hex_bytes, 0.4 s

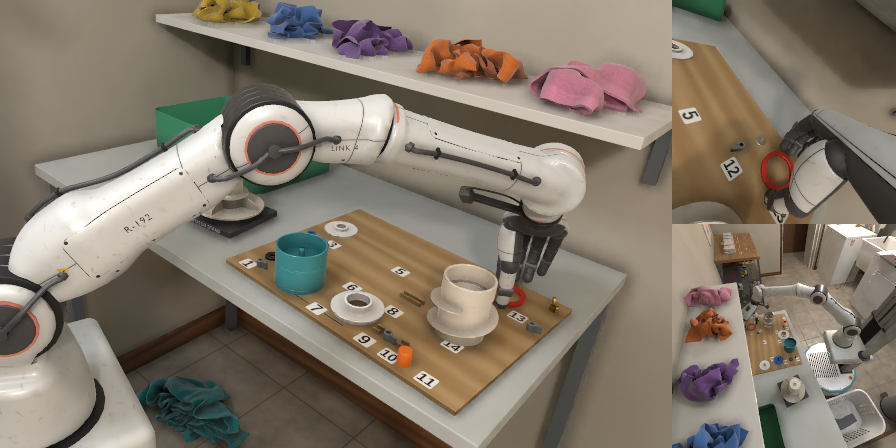R 352 536 889, 0 100 0, 33 0 95, 76, tips 21 18 177, 30 115 178, 6 115 178, -18 116 173, -39 119 155. Base. Camera 572, 4 44 90, 100 -8 0

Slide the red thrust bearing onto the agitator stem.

800800800800800800AF48028B08018007518018007687FB80074B801800766800800800800
